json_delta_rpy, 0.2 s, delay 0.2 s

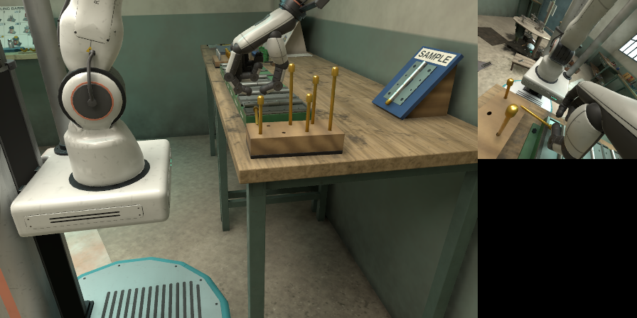R 404 67 904, -1 -1 -100, -99 13 1, 5, tips 24 48 155, 26 86 157, 9 61 103, -14 57 92, -30 56 83. Base. Camera 244 -710 1118, 13 89 -43, 99 -16 -2

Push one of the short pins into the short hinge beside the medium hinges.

{"arm": {"position": {"x": -0.2, "y": -0.4, "z": -13.4}, "grip": 0.05}}
